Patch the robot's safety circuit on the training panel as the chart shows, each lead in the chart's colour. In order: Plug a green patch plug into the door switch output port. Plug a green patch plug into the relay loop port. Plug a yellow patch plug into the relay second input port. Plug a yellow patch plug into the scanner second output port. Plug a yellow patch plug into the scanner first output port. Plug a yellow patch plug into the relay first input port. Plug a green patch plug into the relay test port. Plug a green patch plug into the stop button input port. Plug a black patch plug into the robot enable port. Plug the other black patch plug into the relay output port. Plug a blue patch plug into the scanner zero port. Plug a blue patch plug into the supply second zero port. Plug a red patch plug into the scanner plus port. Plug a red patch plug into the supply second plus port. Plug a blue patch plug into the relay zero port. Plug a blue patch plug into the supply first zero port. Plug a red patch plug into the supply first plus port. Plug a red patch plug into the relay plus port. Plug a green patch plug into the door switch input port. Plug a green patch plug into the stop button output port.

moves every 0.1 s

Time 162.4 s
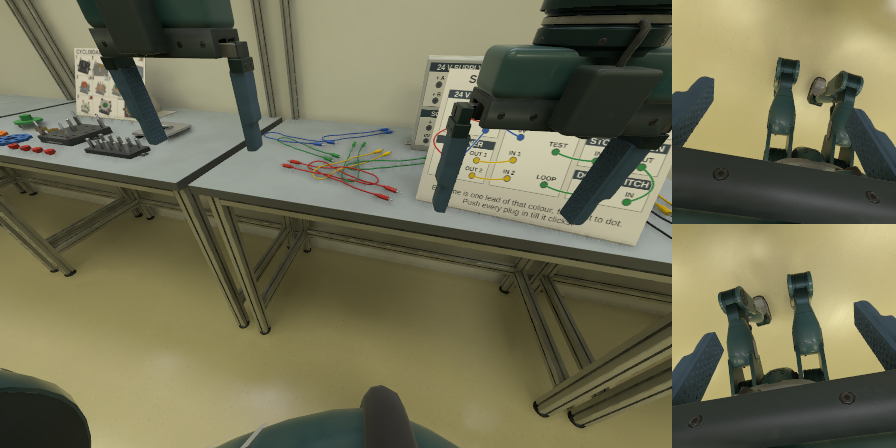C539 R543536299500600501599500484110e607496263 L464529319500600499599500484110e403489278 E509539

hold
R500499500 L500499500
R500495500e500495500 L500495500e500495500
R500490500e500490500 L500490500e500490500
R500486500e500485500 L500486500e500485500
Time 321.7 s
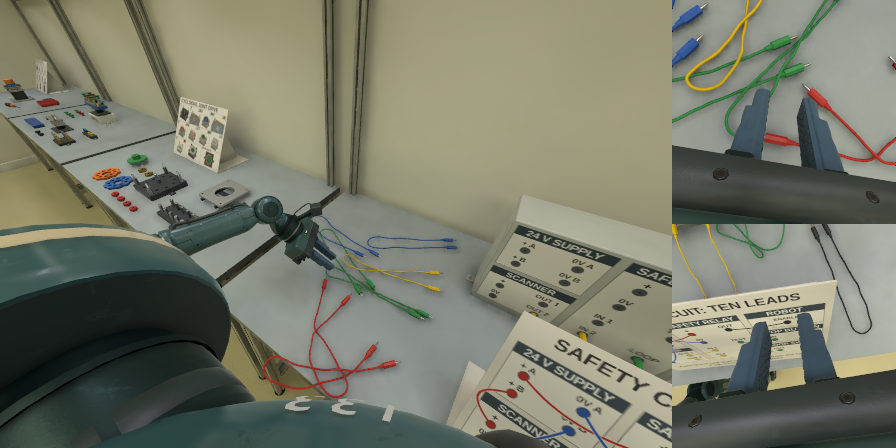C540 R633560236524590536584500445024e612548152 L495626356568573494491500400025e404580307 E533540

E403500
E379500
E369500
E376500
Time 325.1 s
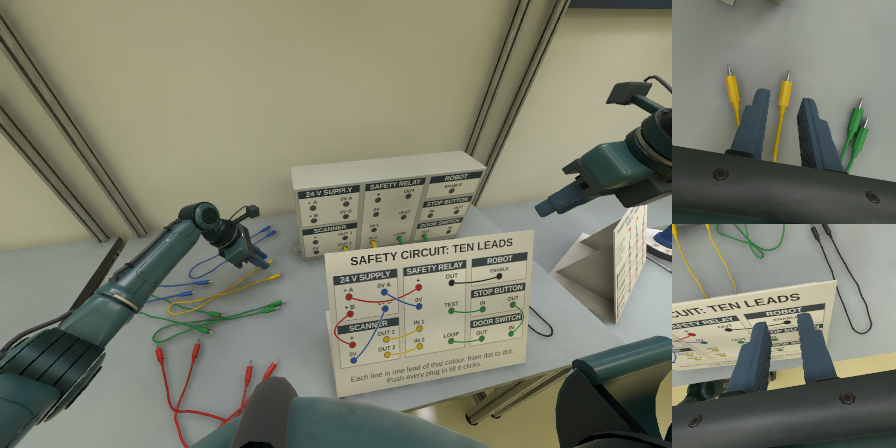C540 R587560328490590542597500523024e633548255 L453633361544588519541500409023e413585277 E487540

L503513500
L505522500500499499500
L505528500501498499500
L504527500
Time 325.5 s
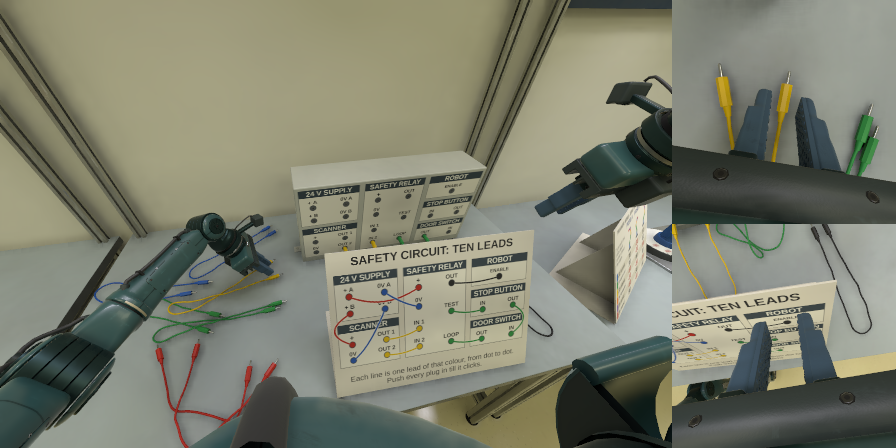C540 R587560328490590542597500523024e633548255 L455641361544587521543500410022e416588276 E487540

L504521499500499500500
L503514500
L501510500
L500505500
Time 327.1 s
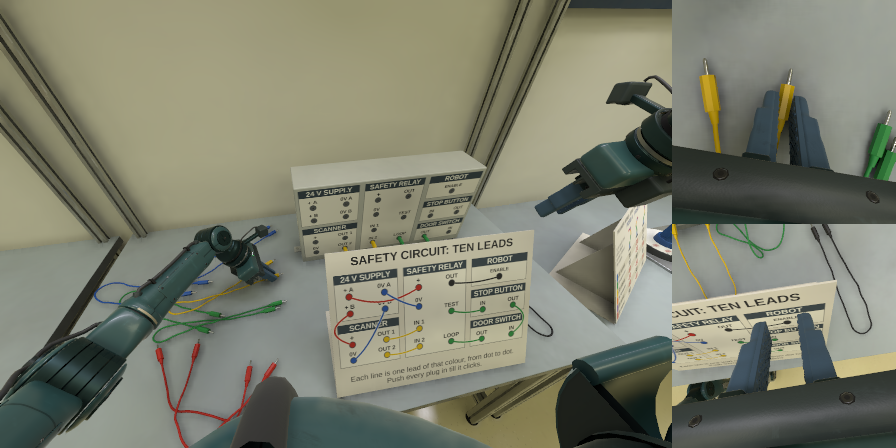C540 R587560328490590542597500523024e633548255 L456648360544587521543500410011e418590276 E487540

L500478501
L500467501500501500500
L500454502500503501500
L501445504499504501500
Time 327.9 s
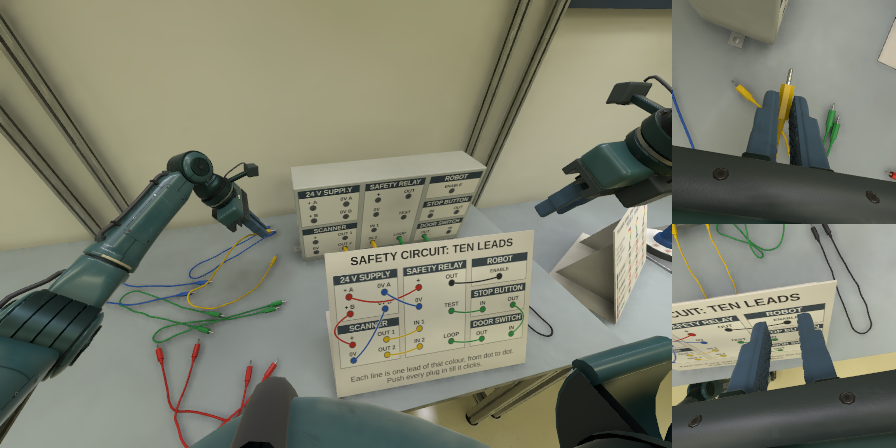C540 R587560328490590542597500523024e633548255 L456603364544588516533501405011e414574284 E487540

L502434506499507501500
L502437506499505501500
L505451505498500500500
L510468505497494499500
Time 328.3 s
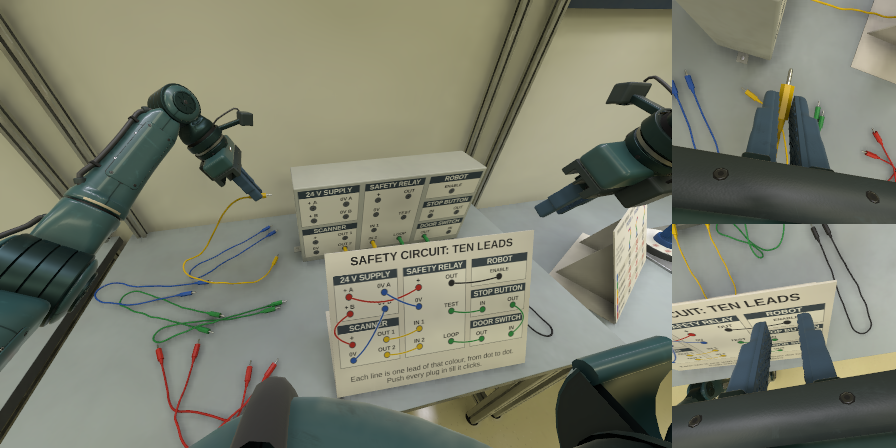C540 R587560328490590542597500523024e633548255 L458580367544589512529498404011e417558292 E487540

L519493504494485497500
L526512504492477495500
L533526503491472493500
L536530503492470492500
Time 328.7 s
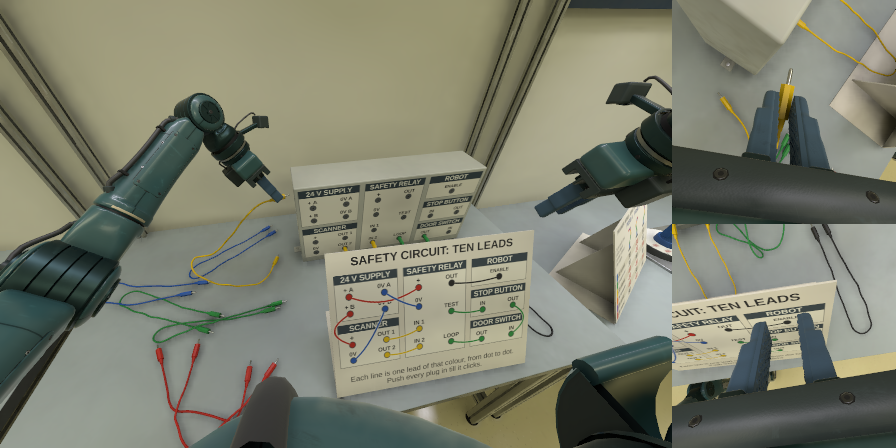C540 R587560328490590542597500523024e633548255 L470586368546587517560484421011e422561293 E487540

L539532503493469490500
L540532504493469489500
L540532504494468488500
L538531504495468488500
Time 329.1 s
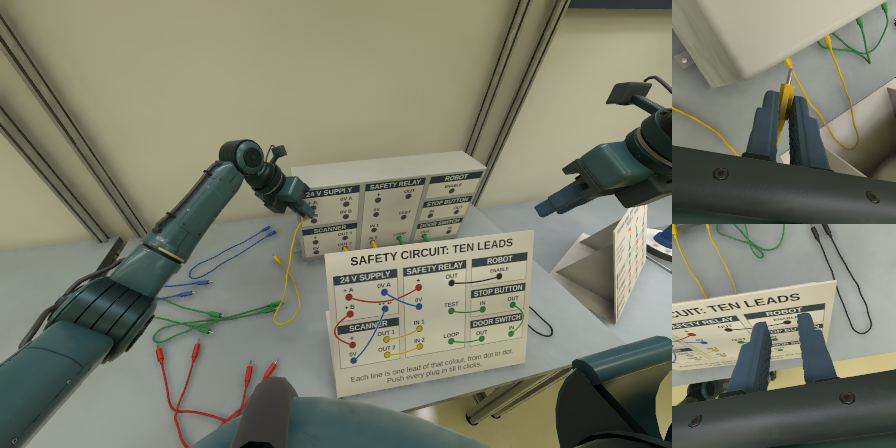C540 R587560328490590542597500523024e633548255 L487599370548582531584467458011e429575289 E487540

L538531504497468488500
L538530505498469488500e520527487
L537530505500469487500
L534531505501471488500
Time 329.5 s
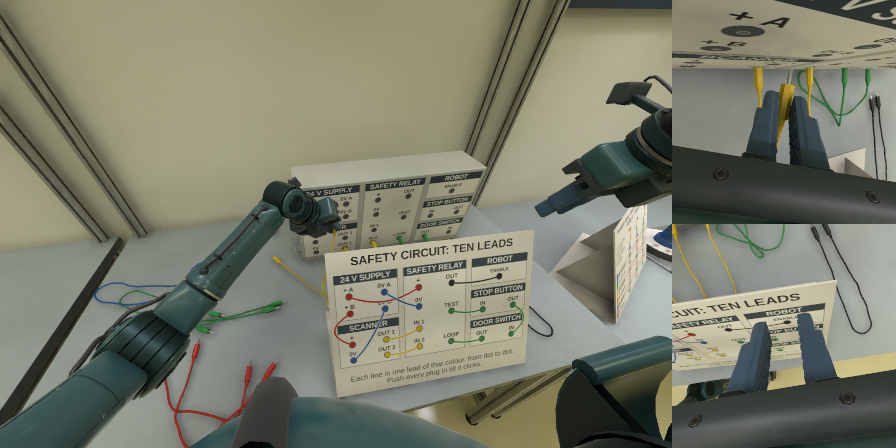C540 R587560328490590542597500523024e633548255 L503612372543575550587450500011e438587284 E487540

L527531504502476491500
L519531504502483493500
L510531504501490496500
L503528503
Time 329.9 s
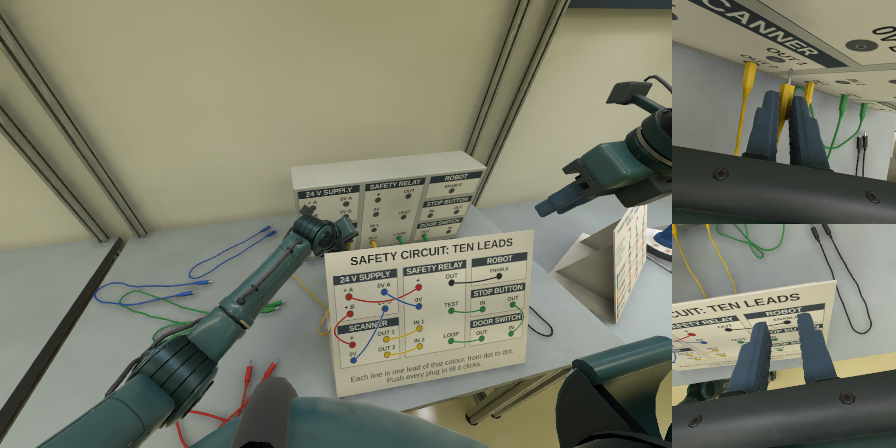C540 R587560328490590542597500523024e633548255 L510625373537571560580443517011e448594279 E487540

L500522502500498500500
L499515501
L500507500500500500500
hold
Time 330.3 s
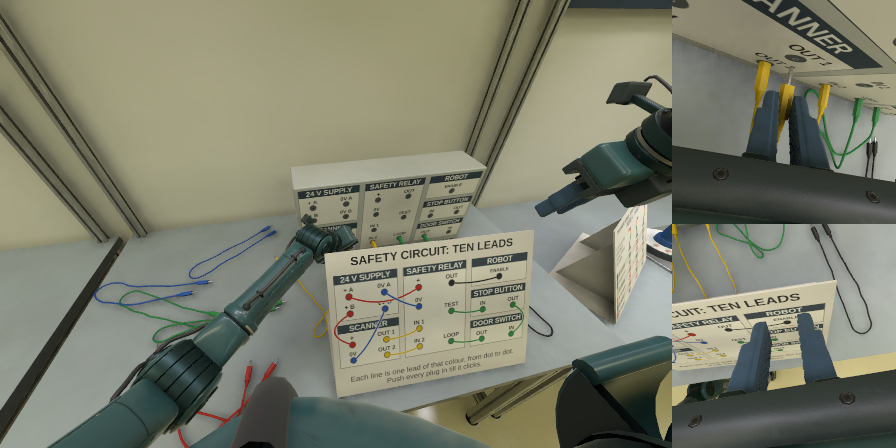C540 R587560328490590542597500523024e633548255 L510631374537570561580443518011e449595278 E487540

hold
L499500501
L500500503499500500500
L501499504
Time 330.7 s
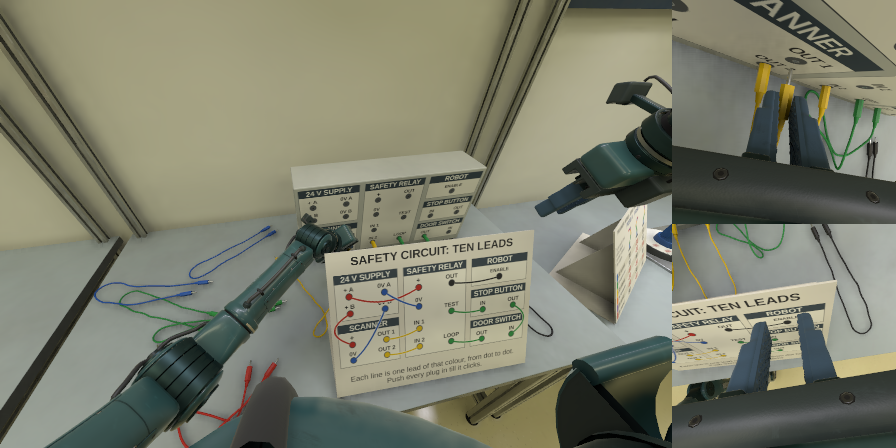C540 R587560328490590542597500523024e633548255 L510631375537571560580443518011e450594278 E487540

L500498505
L499499506
L499500506
L499500506
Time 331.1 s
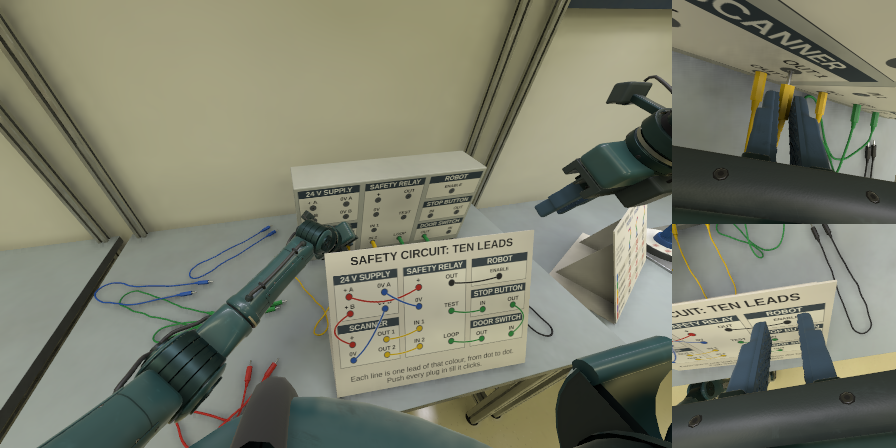C540 R587560328490590542597500523024e633548256 L510630377537571560580443518011e451593280 E487540

L498500506500499500500
L498500507
L498500508
L498500508500500500500
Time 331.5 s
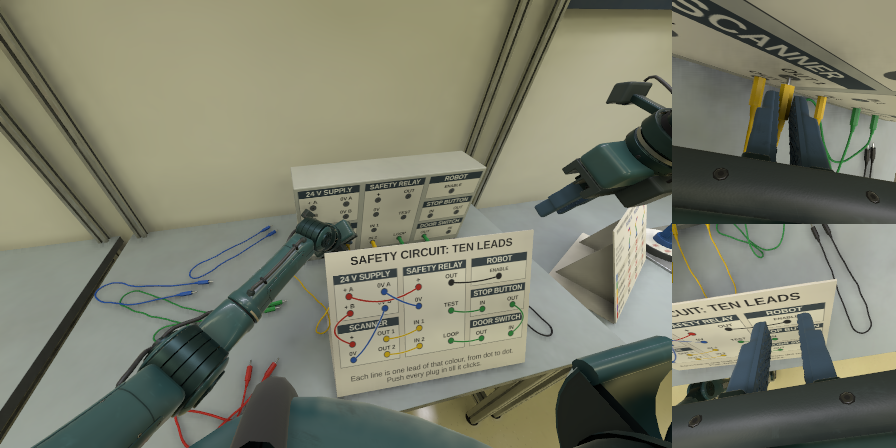C540 R587560328490590542597500523024e633548256 L510631378537572559580443519011e452591282 E487540

L497500510
L496499512
L496499514
L500502502500500500500
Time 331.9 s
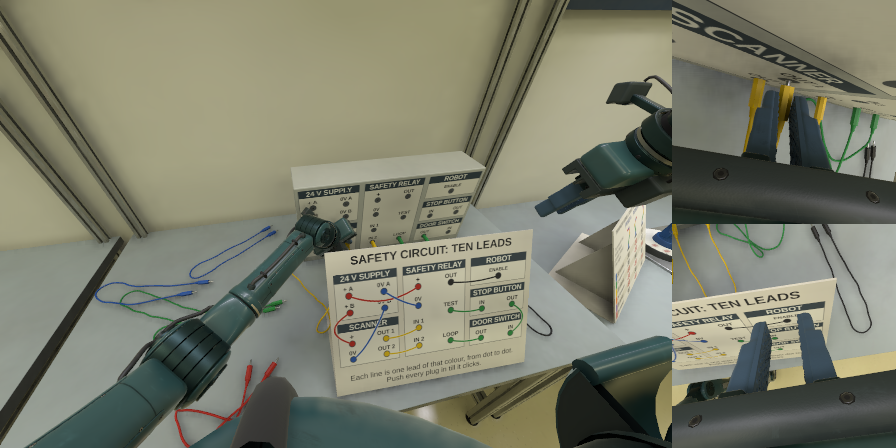C540 R587560329490590542597500523024e633548256 L510631379538573557580443519011e452589283 E487540

L499500501502499500500
hold
hold
hold
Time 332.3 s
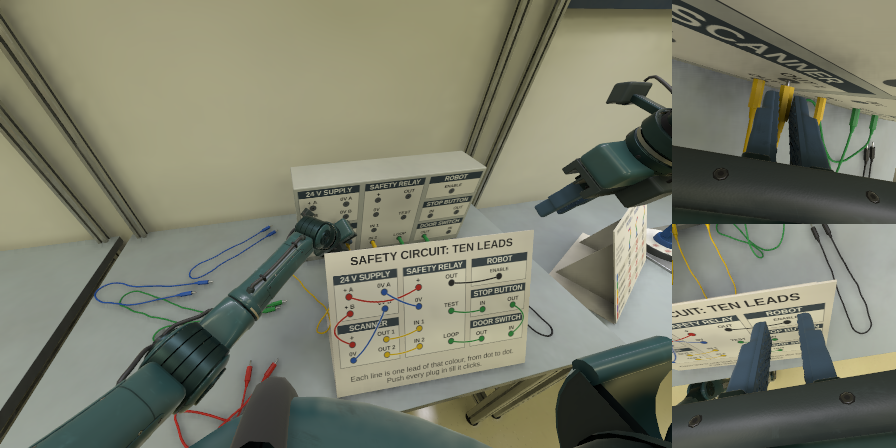C540 R587560328490590542597500523024e633548256 L510631379538572558580443519011e452590282 E487540

hold
hold
L498499501
L498498501500501500500
L498497502499502500500
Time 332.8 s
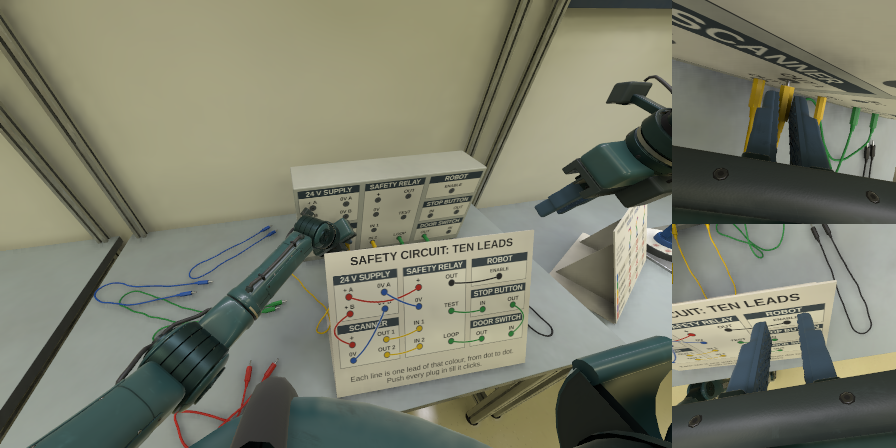C540 R587560328490590542597500523024e633548255 L509630378539572557580443518011e452590282 E487540

L498497505
L497497507
L497497510
L497497512
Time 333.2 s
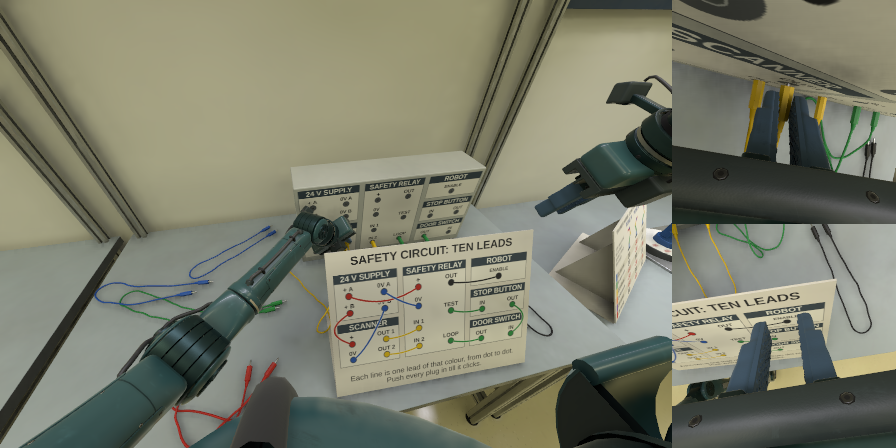C540 R587560328490590542597500523024e633548256 L509630380539574555580443518011e452588284 E487540

L496497512
L496497512
L496497514
hold
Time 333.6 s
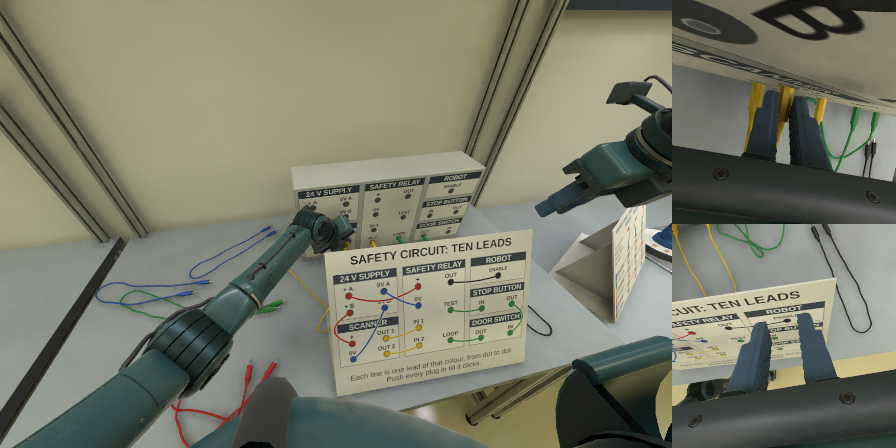C540 R587560329490590543597500523024e633548256 L509630381540574554581444518011e453586285 E487540

L496497514
hold
hold
L497497512
L498498506
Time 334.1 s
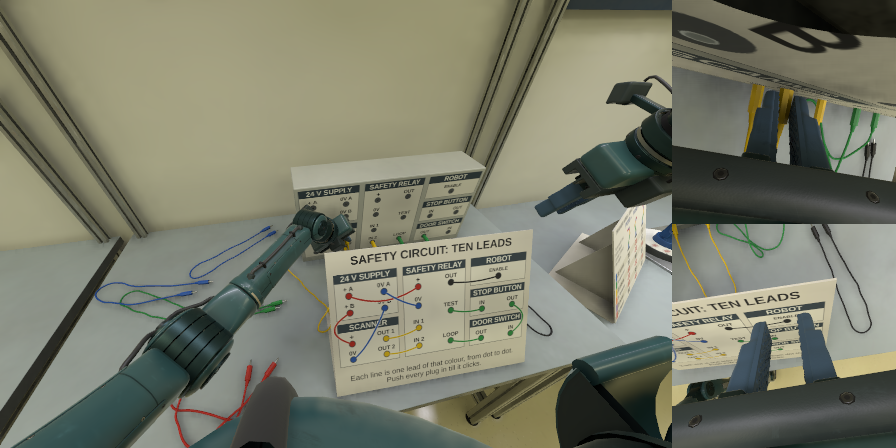C540 R587560329490590542597500523024e633548256 L509630381540574554581444519011e453586285 E487540

L499498501504498500511
L499498500503499500500
hold
L500500499
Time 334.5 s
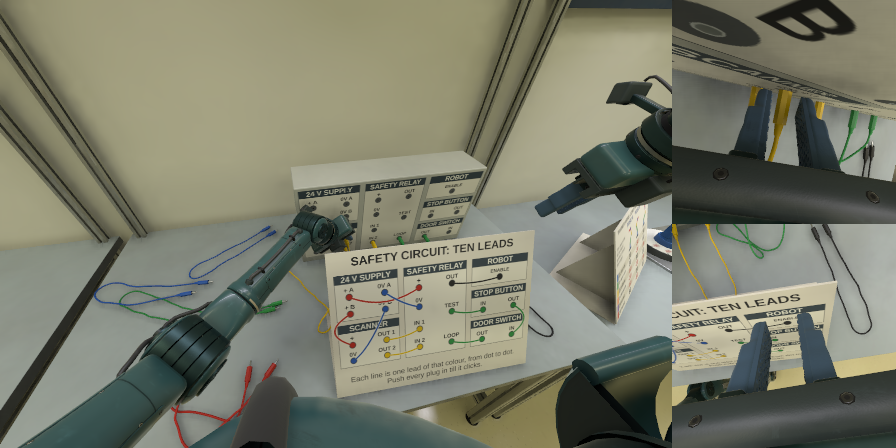C540 R587560328490590542597500523024e633548255 L509630380539573556580443518022e452588283 E487540

hold
hold
hold
L498496497
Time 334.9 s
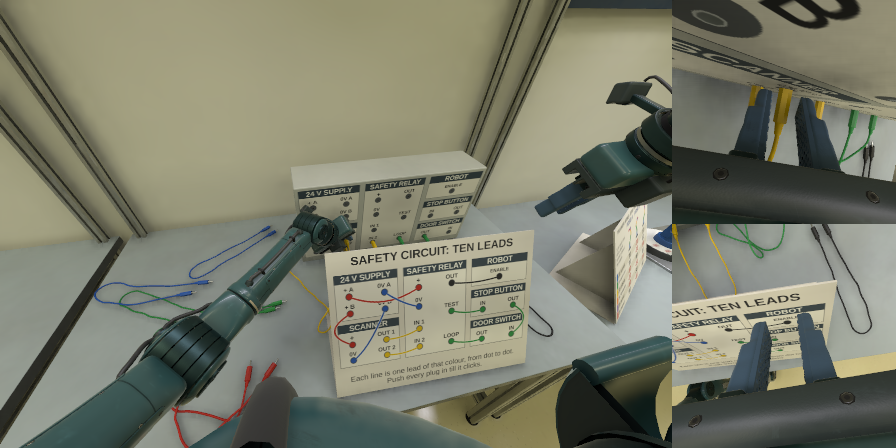C540 R587560328490590542597500523024e633548255 L509630380539573557580443518022e452588283 E487540

L496491494
L492483490
L486476486501500501503
L475470483503501504500
